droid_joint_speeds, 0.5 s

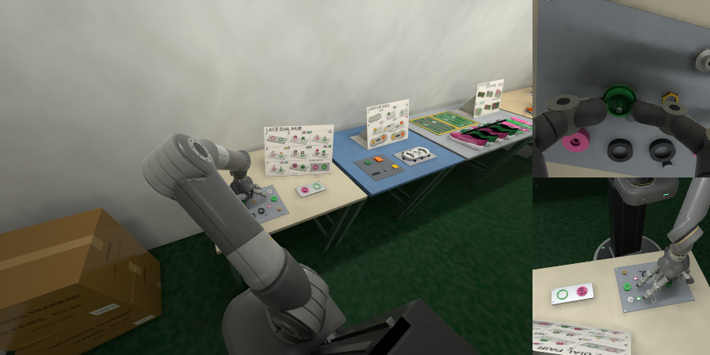R joints -31 44 -51 111 33 55 27, 571 -81 37, 3 0 -100, 3 -100 0, 21, tips 0 -25 158, 30 117 163, 0 19 160, -30 117 163. Torso joints 724. Camera 11 114 777, 62 -37 -70, -52 -86 0

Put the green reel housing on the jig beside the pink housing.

[0.32, -0.53, 0.05, 0.50, 0.73, -0.69, -0.61, 0.96, 0.000, 0.000, 0.000, 0.000, -0.003, 0.001, 0.000, 0.000, 0.000, 0.000, -0.002, 0.001, -0.001]
